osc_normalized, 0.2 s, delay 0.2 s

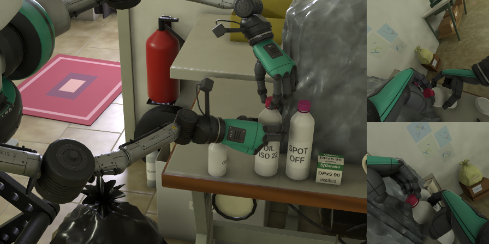R 638 300 132, 42 85 -32, 90 -44 1, 48, tips 16 15 124, 23 79 125, 6 78 125, -10 43 56, -22 42 51. L 637 300 198, 1 1 -100, -75 67 0, 18, tips 16 -30 124, 21 -61 125, 4 -64 126, -13 -56 122, -28 -59 109. Camera 723 -959 872, -20 84 -50, 98 22 -1

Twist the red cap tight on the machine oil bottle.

[0.000, 0.000, 0.000, 0.000, 0.000, 0.000, 0.32, 0.000, 0.000, 0.000, 0.000, 0.000, 0.000, 0.000, 0.000, 0.000, 0.000, 0.000, 0.000, 0.000, 0.000, 0.000, 0.000, 0.000, 0.000, 0.000, 0.000, 0.000, 0.51, 0.002, 0.014, 0.002, -0.003, -0.012, 0.002, -0.004, -0.017, 0.001, 0.000, -0.013, 0.000, -0.001, -0.016, 0.000]
